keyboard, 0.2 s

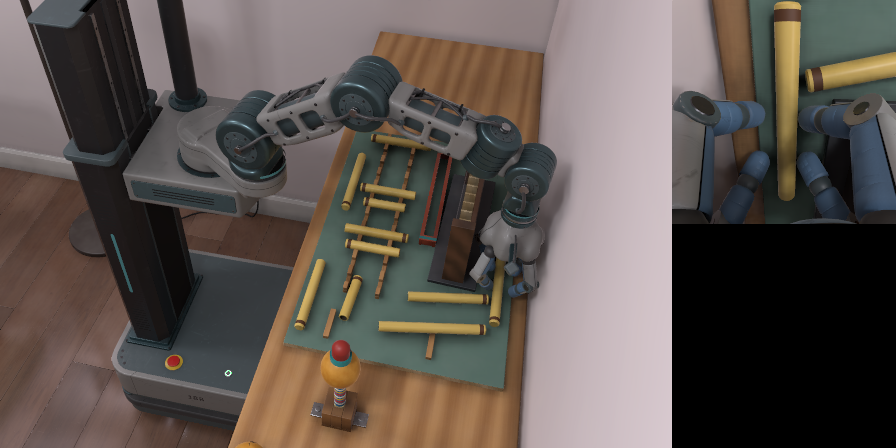R 312 1006 807, 0 100 0, -52 0 85, 47, tips 0 -36 157, 30 0 156, 0 30 155, -33 0 159. Base. Camera 1877, 0 73 68, 100 -1 0

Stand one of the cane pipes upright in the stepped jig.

> x4 thumb 0 1 0 middle 0 -2 0 ring 6 0 2
